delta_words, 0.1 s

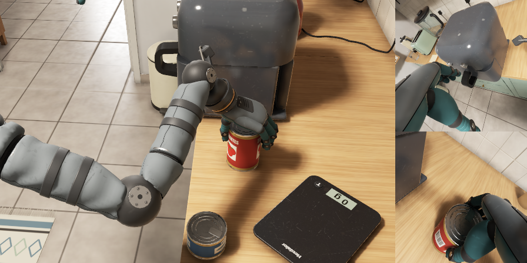R 107 619 707, 0 99 17, 100 0 4, 70, tips 15 4 124, 21 89 125, 4 88 125, -12 88 121, -27 88 109. L -180 338 828, 0 100 0, -76 0 -65, 96, tips 15 12 123, 21 -106 124, 4 -106 125, -13 -107 122, -28 -104 102. Camera 697, 0 65 76, 100 0 0

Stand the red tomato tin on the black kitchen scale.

R down 1 close 14t501512501i500496501m500503500r500499500l500502501 L right 0 tipaway 0
